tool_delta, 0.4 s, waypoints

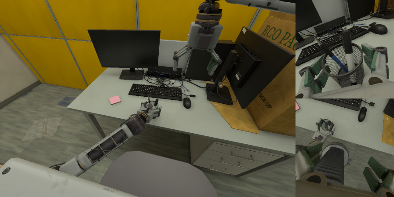R 168 206 370, 0 100 0, 97 0 -23, 112. L 31 537 475, 39 39 83, 90 0 -43, 93. Camera 1347, 0 69 72, 100 0 0

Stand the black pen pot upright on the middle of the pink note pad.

R500500500500500500500 L499500501500500500500
